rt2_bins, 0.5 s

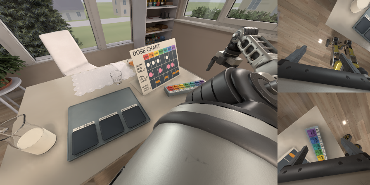R 60 -726 906, 2 -1 -100, -82 57 -2, 110. L 221 337 1108, 0 0 -100, 0 -100 0, 110. Base. Head -48 46. Camera 94 -60 1234, 47 -52 -72, -74 -67 0

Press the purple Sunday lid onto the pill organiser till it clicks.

0 123 137 131 128 129 128 1 128 128 128 128 128 128 0 128 128 128 128 128
